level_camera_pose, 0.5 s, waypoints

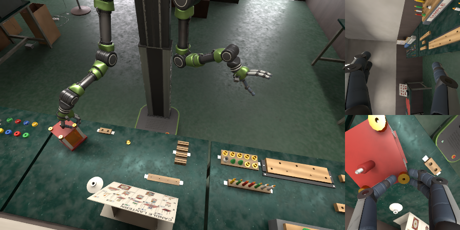R -616 992 617, 0 100 0, 78 0 63, 25, tips 0 -21 145, 12 21 146, -12 21 146. L 486 664 679, 78 14 -61, -11 99 9, 126, tips 0 75 145, 12 -74 147, -12 -74 147. Base. Camera 1176, 2 81 58, 100 -3 0
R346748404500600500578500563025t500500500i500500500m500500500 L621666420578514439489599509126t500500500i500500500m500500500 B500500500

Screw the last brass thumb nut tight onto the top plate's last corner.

R346747404500600500597500525003t500507500i500495500m500498500
